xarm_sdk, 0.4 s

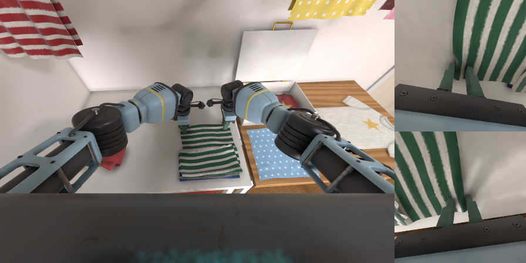R 609 -138 132, -3 0 -100, 100 6 -3, 24. L 587 62 132, -2 0 -100, -100 -6 2, 23. Base. Head 0 55. Camera 143 0 736, 57 0 -82, 0 -100 0
right.set_servo_cartesian([609.3, -138.1, 131.8, -178.0, -0.1, 93.5])
right.set_gripper_position(189)
left.set_servo_cartesian([586.6, 62.4, 132.1, 178.7, 0.3, -86.3])
left.set_gripper_position(178)
base.move(0.0, 0.0, 0.0)
head.move(0.0, 54.9)

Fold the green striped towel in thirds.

right.set_servo_cartesian([602.5, -139.3, 128.0, -177.8, -0.1, 93.5])
right.set_gripper_position(110)
left.set_servo_cartesian([581.3, 62.2, 129.1, 178.7, 0.3, -86.3])
left.set_gripper_position(98)
base.move(-0.1, 0.2, 0.0)
head.move(0.0, 54.8)
